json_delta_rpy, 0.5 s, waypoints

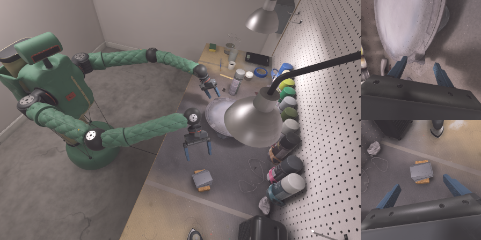R 1130 -240 143, 40 -55 -73, -81 -59 0, 110. L 1119 282 79, 63 -14 -76, -75 17 -64, 68. Camera 1127 -677 985, -15 59 -80, 95 30 5

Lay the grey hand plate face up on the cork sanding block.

{"right": {"position": {"x": -0.2, "y": 0.3, "z": 0.7}, "rotation": {"roll": 0.1, "pitch": 0.0, "yaw": 0.0}}, "left": {"position": {"x": -44.4, "y": 8.2, "z": 68.6}, "rotation": {"roll": 0.0, "pitch": 0.1, "yaw": 0.0}}}
